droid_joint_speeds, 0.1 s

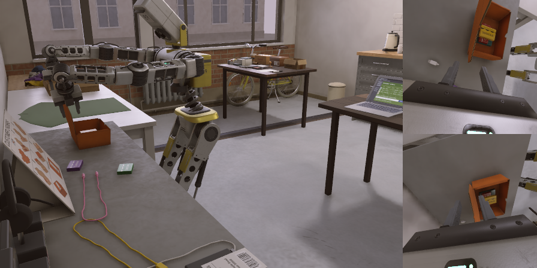R joints 100 16 -100 31 -68 95 -74, 607 -192 221, -6 19 -98, -100 0 6, 40. L joints 87 15 -66 24 98 -99 -76, 604 160 199, -12 -50 -86, -99 0 13, 49. Torso joints 401. Base. Camera 771 1696 563, -43 -85 -31, -89 46 -2

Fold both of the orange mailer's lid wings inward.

[-0.21, -0.12, -0.01, -0.18, 0.00, -0.02, -0.05, 0.63, -0.23, 0.03, 0.03, 0.30, -0.04, 0.20, 0.15, 0.66, 0.000, 0.000, 0.000, 0.00]
